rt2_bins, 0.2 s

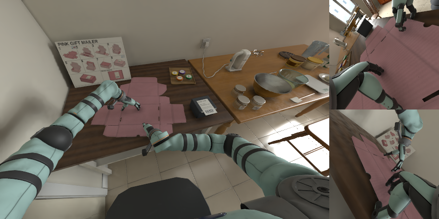R 434 9 4, 20 7 -98, 92 32 22, 29, tips 13 11 90, 13 68 91, 5 37 63. L 608 100 24, 11 20 -97, -6 98 20, 81, tips 13 11 103, 18 -89 104, 3 -90 105. Base. Head -11 43. Camera 150 -16 581, 60 -14 -79, -19 -98 3

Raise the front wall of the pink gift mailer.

0 131 128 128 128 128 128 162 128 128 128 128 128 128 128 128 128 128 128 128 128 128 128 0 128 128 128 128 128 128 128 128 128 128 128 128 128 128
